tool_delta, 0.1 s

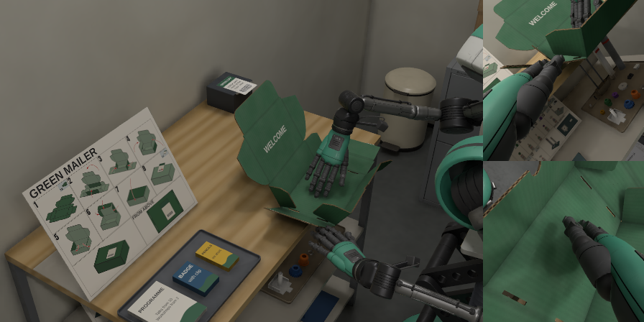R 263 1137 1448, 2 96 29, -47 27 -84, 30, tips 55 104 74, 26 143 97, 4 154 101, -17 145 97, -40 123 85. L 236 1160 1099, -19 91 38, 41 42 -81, 28, tips 56 -104 74, 27 -143 97, 4 -152 104, -18 -145 97, -39 -120 88. Base. Camera 1954, 0 60 80, 100 1 0

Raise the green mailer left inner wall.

R503496514510502498485i500500500m504474521r500500500l501499501 L507475477500505510501t500500500i500499499m500497497r500500500l499497496 B500500500
